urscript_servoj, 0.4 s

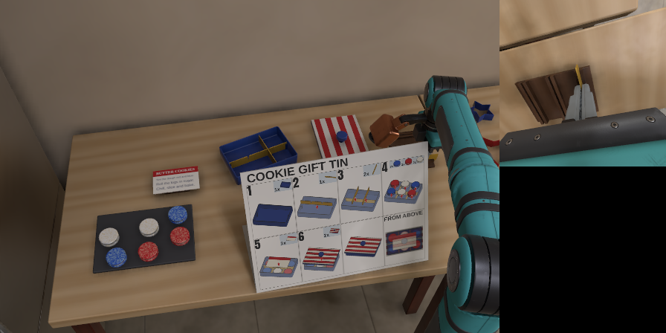R joints 7 -4 108 0 75 -107, 606 -72 35, 0 0 -100, -99 -16 0, 1. Base. Camera -325 347 1088, 65 4 -76, 3 -100 -3
servoj([0.1308, -0.0652, 1.8927, -0.0004, 1.3131, -1.8592])
rq_move(253)
set_base([0.000, 0.000, 0.0000])

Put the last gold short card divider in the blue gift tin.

servoj([0.0772, -0.0849, 1.8282, 0.0019, 1.3909, -1.7258])
rq_move(255)
